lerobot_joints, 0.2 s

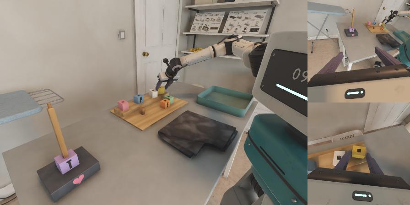R joints 62 100 -83 95 -130 55 82, 365 -747 881, 27 -59 -76, -91 -41 0, 62. L joints 7 61 22 102 -62 91 -30, 420 324 1051, 29 -82 -50, -80 -49 33, 128. Torso joints 346. Base. Camera 404 257 1254, 1 -90 -44, -100 -2 2
{"right_j1.pos": 61.7, "right_j2.pos": 100.2, "right_j3.pos": -83.5, "right_j4.pos": 95.3, "right_j5.pos": -130.4, "right_j6.pos": 54.6, "right_j7.pos": 82.4, "right_grip.pos": 48, "left_j1.pos": 6.8, "left_j2.pos": 61.0, "left_j3.pos": 22.5, "left_j4.pos": 101.7, "left_j5.pos": -62.0, "left_j6.pos": 91.1, "left_j7.pos": -30.4, "left_grip.pos": 100, "t1.pos": 345.6, "forward.pos": 0.0, "left.pos": 0.0, "turn_left.pos": 0.0}

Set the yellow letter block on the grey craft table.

{"right_j1.pos": 60.9, "right_j2.pos": 98.4, "right_j3.pos": -84.4, "right_j4.pos": 92.1, "right_j5.pos": -130.7, "right_j6.pos": 52.3, "right_j7.pos": 82.5, "right_grip.pos": 48, "left_j1.pos": 6.8, "left_j2.pos": 61.0, "left_j3.pos": 22.4, "left_j4.pos": 101.7, "left_j5.pos": -62.0, "left_j6.pos": 91.1, "left_j7.pos": -30.4, "left_grip.pos": 100, "t1.pos": 345.6, "forward.pos": -0.1, "left.pos": 0.0, "turn_left.pos": 0.0}
